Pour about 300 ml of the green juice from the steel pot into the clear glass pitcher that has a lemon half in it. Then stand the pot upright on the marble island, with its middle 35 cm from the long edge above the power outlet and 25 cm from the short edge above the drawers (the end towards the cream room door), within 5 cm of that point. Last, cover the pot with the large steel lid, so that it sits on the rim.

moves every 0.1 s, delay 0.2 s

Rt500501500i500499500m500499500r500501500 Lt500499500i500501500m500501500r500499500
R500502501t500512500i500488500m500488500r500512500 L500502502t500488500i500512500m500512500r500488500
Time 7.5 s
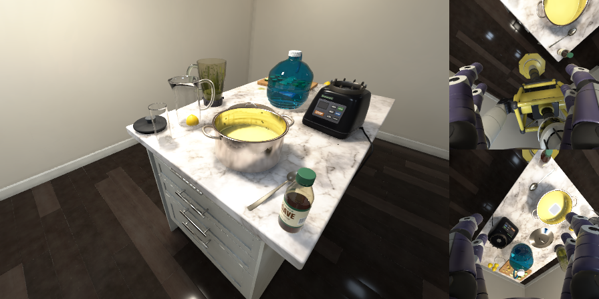C536 R575488380500600500400500504202t529383735i529616735m471616735r471384735e623461289 L464481319500600500600500496201t529617735i529383735m471383735r471617735e395448238

R501506502500500501500e509505504 L500506504500499499500e491503506
R502511504500500503500t500510500i500489500m500489500r500511500e518510508 L500512508501499497500t500490500i500511500m500511500r500489500e482507511
R503515506500500505500t500506499i500490499m500490499r500510499e524515511 L500516512501498496500t500494500i500511500m500511500r500489500e478509512
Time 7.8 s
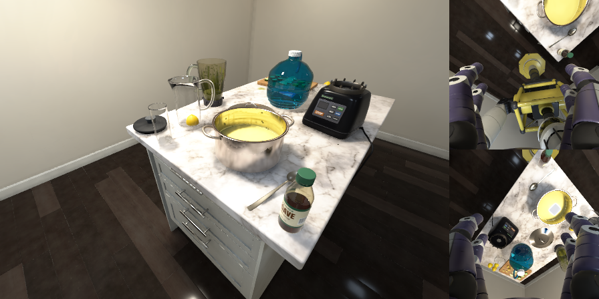C536 R575488381500600500400500504193t529391735i529609735m471609735r471391735e624461289 L464481319500600500600500496193t529609735i529391735m471391735r471609735e394449239

R504518506499499506500t500505500i500489500m500489500r500511500e528519513 L500521514501498494500t500495500i500511500m500511500r500489500e474511515
R505521508499499507500t500506500i500489500m500489500r500511500e532522515 L500524517501497493500t500494500i500511500m500511500r500489500e469514518
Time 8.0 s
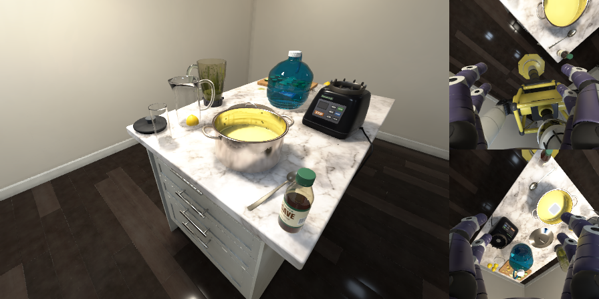C536 R576491381498600500400498505181t529396735i529603735m471603735r471397735e629464291 L464484321502600501600498497181t529604735i529397735m471397735r471603735e390450241

R504525509499499508500t500507500i500488500m500488500r500511500e535526516 L500528519501497492500t500493500i500511500m500511500r500489500
R505528510499499509500t500508500i500489500m500489500r500511500e535526513 L500531522502497491500t500492500i500511500m500511500r500489500
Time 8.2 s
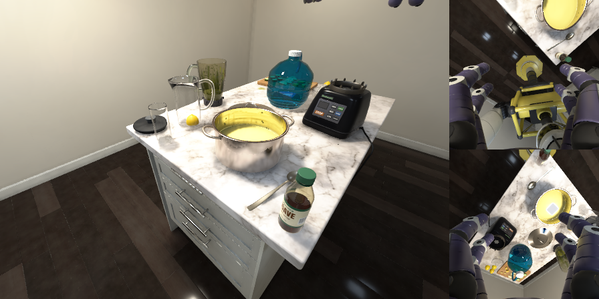C536 R576495383494600500400494504170t529400735i529595735m471595735r471405735e635468294 L464489324506600502600494499170t529600735i529405735m471405735r471595735e384453245

R506529510500499509500t500508500i500489500m500489500r500511500 L501532521502497491500t500492500i500511500m500511500r500489500
R505528509500499510500t500509500i500488500m500488500r500511500 L501532521502497490500t500492500i500511500m500511500r500489500e465520516
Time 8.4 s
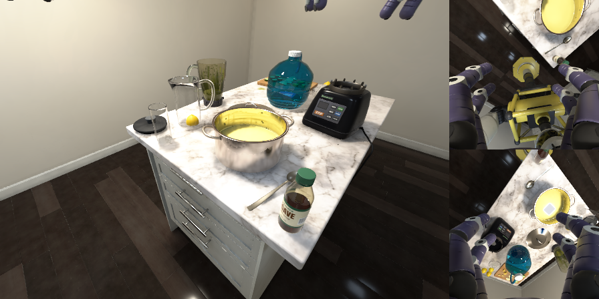C536 R577500385490599500401490503158t529405735i529588735m471588735r471411735e642473297 L464495328510599503599489501158t529595735i529411735m471411735r471589735e379455247

R503528509499499510500t500509500i500488500m500488500r500512500e531527508 L501532521502496490500t500491500i500511500m500511500r500489500e462524518
R504529510499499510500t500509500i500488500m500488500r500511500e532532512 L500532522503496490500t500491500i500511500m500511500r500489500
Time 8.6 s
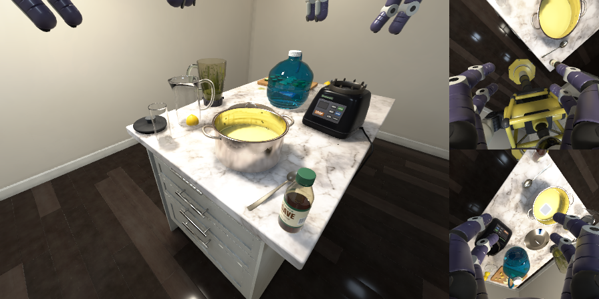C536 R577506387484599500401484502146t529410735i529582735m471582735r471418735e648478298 L465502333516599504599484504147t529590735i529418735m471418735r471582735e373459250

R504530510499499510500t500509500i500488500m500488500r500512500 L501532521503496490500t500491500i500511500m500512500r500488500
R505529509500499511500t500510500i500488500m500488500r500512500 L502532520503496489500t500491500i500512500m500512500r500488500
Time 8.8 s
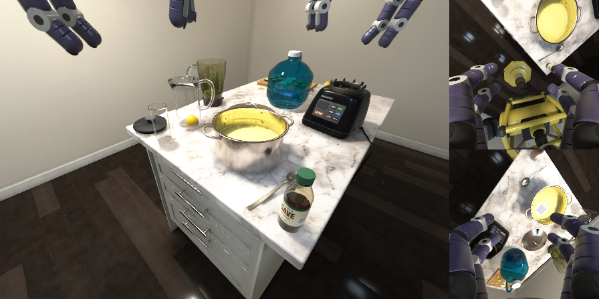C536 R578512388477597499403478502132t529416735i529574735m471574735r471425735e654484300 L466508337522597506597478506134t529584735i529425735m471424735r471576735e367463253

R503529509500499511500t500510500i500488500m500488500r500512500 L501533521503496489500t500490500i500512500m500512500r500488500
R502530509499499511500t500510500i500488500m500488500r500512500e526527502 L501533521503496489500t500490500i500512500m500512500r500488500e471519504
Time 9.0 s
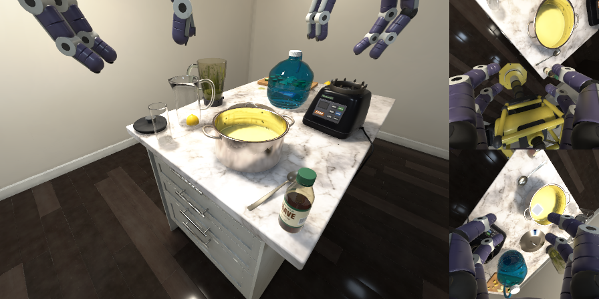C536 R578518391471596499404471501120t529422735i529567735m471567735r471432735e660490301 L466515342528596508595471508122t529579735i529431735m471431735r471569735e361466255

R502530509499499511500t500511500i500488500m500488500r500512500e524526501 L502532520503496489500t500490500i500512500m500512500r500488500e473518502
R502530509499499511500t500512500i500488500m500488500r500512500e524528501 L502533520503495488500t500489500i500512500m500512500r500488500e472520502
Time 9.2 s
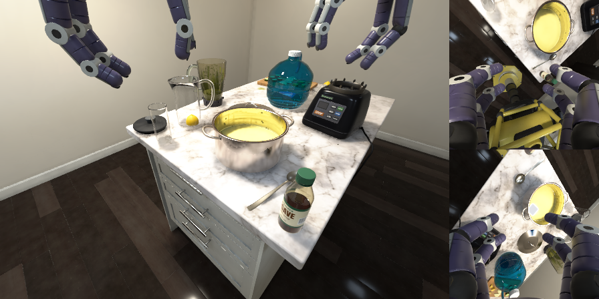C536 R578524392465593499406465500106t529428735i529560735m471560735r471439735e665495302 L467521346534593511593465511108t529572735i529438735m471439735r471561735e356470256

R501530509500499512500t500512500i500488500m500488500r500512500e525530501 L502533520503494488500t500488500i500512500m500512500r500488500e471522503
R501531509500499512500t500512500i500488500m500488500r500512500e524531500 L503534520503495487500t500488500i500513500m500512500r500488500e471523503
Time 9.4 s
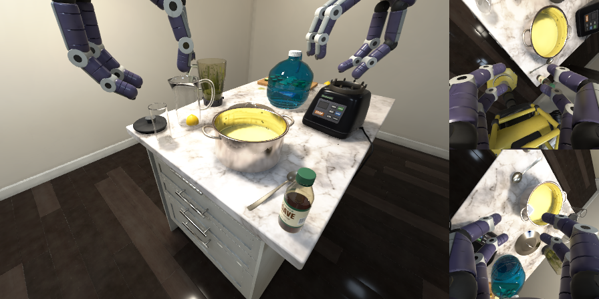C536 R578530394458591498409458500092t529435735i529553735m471553735r471446735e670501302 L468528351541590514590458513095t529566735i529446735m471446735r471554735e351474257

R501531508500498513500t500512500i500494500m500494500r500511500e523531500 L503533519504495487500t500488500i500512500m500512500r500488500
R500531508499499513500t500512500i500494500m500494500r500506500e522532499 L503533518504494487500t500487500i500506500m500506500r500494500
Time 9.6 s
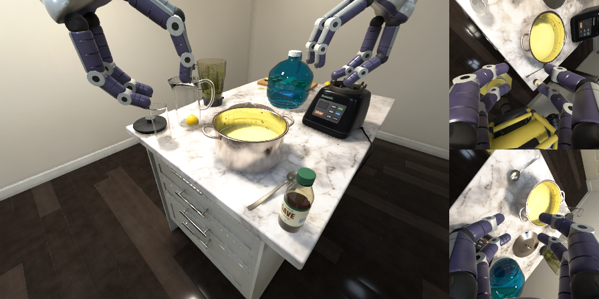C536 R578536396451587497413451499077t529443735i529545735m471545735r471454735e675507302 L469535355547587517586451516080t529558735i529453735m471453735r471547735e346478258

R498530507499499513500t500512500i500496500m500496500r500504500e520531499 L504532517504494487500t500487500i500504500m500505500r500495500
R497529506500499513500t500501499i500497499m500497499r500503499e520534500 L504531516504494487500t500497500r500498500
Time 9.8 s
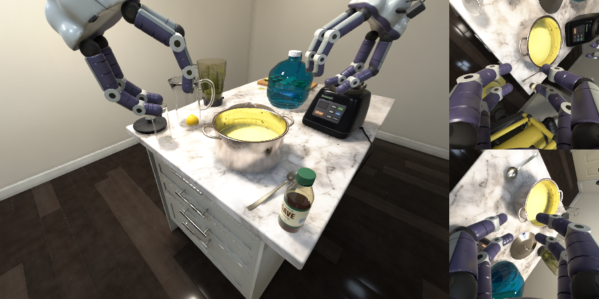C536 R578542398444583496417444498065t529451735i529541735m471541735r471460735e679513302 L470541359554582520580443517065t529551735i529460735m471460735r471540735e341482259

R497528506500499513500t500506498i500488497m500488497r500512497e519539502 L504530515503494487500t500495498i500511497m500511497r500489497
R497528506500499513500t500505500i500499500m500499500r500501500e517538502 L505529514503494487500t500495500i500501500m500501500r500499500
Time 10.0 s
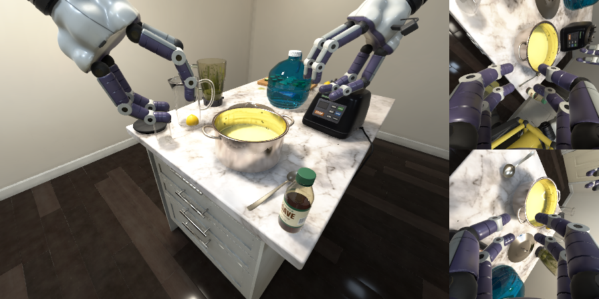C536 R577548399437578495422437498054t529458735i529538735m471538735r471462735e682519302 L471548363559577524575436519055t529542735i529462735m471462735r471538735e337487260

R496526505500499513500t500509499i500491498m500491498r500508498 L505528513504495487500t500491499i500509498m500508498r500492498
R494525504500499513500t500514497i500483495m500483495r500516495 L505527512504495487500t500487497i500514496m500514496r500486496
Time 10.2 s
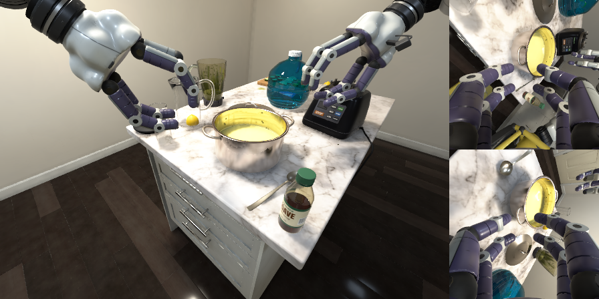C536 R576553400431572495428431497048t529459733i529533733m471533733r471468733e686527303 L473553366565571528568430521049t529542734i529467734m471467734r471533734e333491261

R494522503499499513500t500500501i500504501m500504501r500496501 L505523510503495487500t500499500i500496501m500496501r500504501
R494522503499499512500e510531500 L505521508503495488500t500503501i500491502
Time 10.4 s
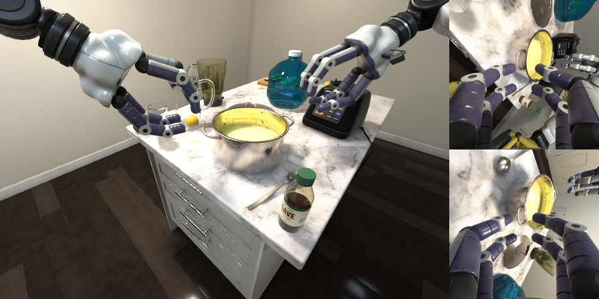C536 R575559401425566494434425496041t529464734i529531733m471531733r471469733e688533302 L474559369569564532561424521041t529536734i529469733m471469733r471531733e329496262

R495519503500499510500e508531502 L505518507503495490500
R495514501500499509500e506525501 L505513504502496492500
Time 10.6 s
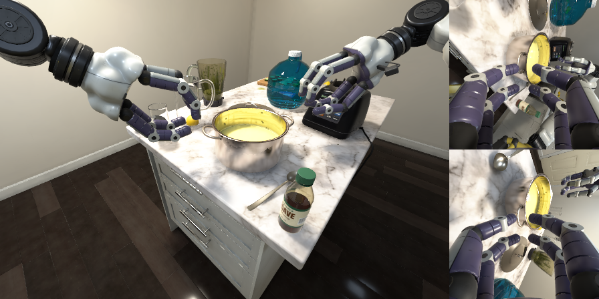C536 R573563402420559493441419496034t529468733i529527732m471527732r471473732e690539303 L476563371574558536553418522035t529533733i529472733m471472733r471529733e326501263

R495510501500500507500e504518501 L503511503501497494500
R496508501499500505500e503515500 L502508502501498495500
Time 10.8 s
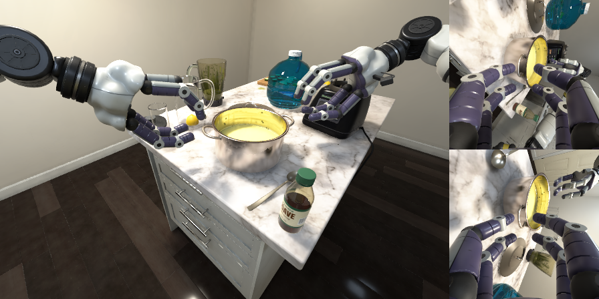C536 R572566402416554492446416495047t529464735i529536734m471536734r471464734e691544303 L477566373576552539547415522046t529536734i529464734m471464735r471536735e325503264

R498505500500500503500e502511501 L501504501
hold
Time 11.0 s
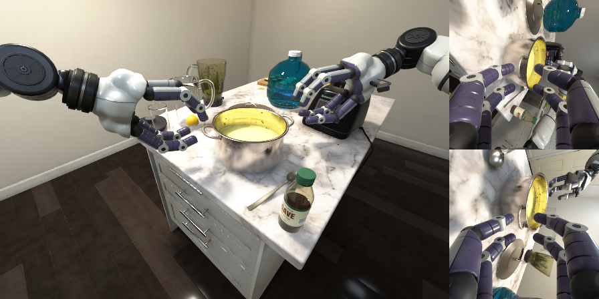C536 R571568402414550492450414495047t529463735i529536734m471536734r471464734e692547303 L478568373577549541543413523047t529536734i529463734m471464735r471537735e324505264

hold
R500500500 L500501500500500500500
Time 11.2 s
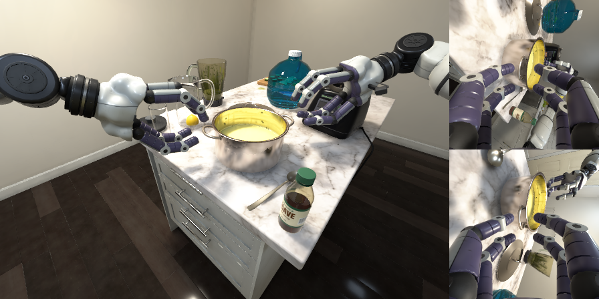C536 R570569402413549492452413495047t529463735i529536734m471536734r471464734e692548303 L478569373578547542542412522047t529536734i529463734m471463735r471537735e324506264

hold
hold
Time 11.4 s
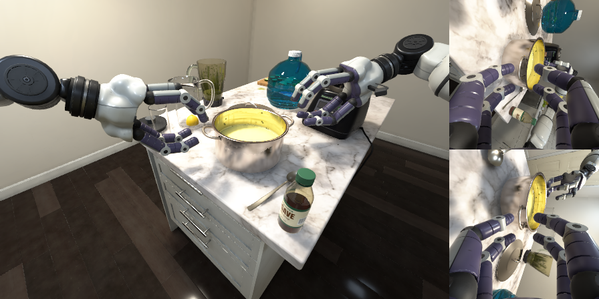C536 R570569402413549492452413495047t529463735i529536734m471536734r471464734e692549303 L478569373578547542542412522047t529536734i529463734m471463735r471537735e324506264

R496502500500499500500 L502501503500501500500
R491505500499497501500e495508508 L506505507500502499500
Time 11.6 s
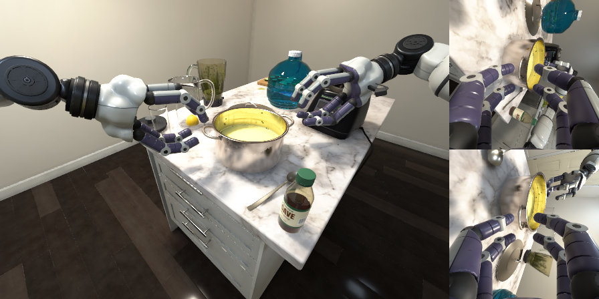C536 R570569402413549492452413495047t529463735i529536734m471536734r471464734e692549303 L478569373578547542542412522047t529536734i529463734m471463735r471537735e324506264

R483510500499496501500e492517514 L512510511500504499500
R478513500500496502500e490518517 L517513513501505498500
